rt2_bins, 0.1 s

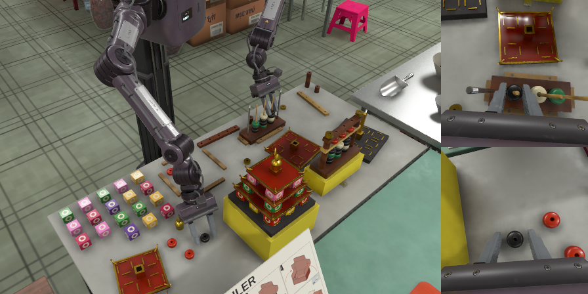R 555 -595 836, 43 -25 -87, -50 -86 0, 46. L 499 -9 905, 47 -17 -87, -35 -94 0, 27. Base. Camera 933 -1152 1812, -37 64 -67, 86 50 0

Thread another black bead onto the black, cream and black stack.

0 128 128 128 128 128 128 241 128 128 128 128 128 126 170 128 128 128
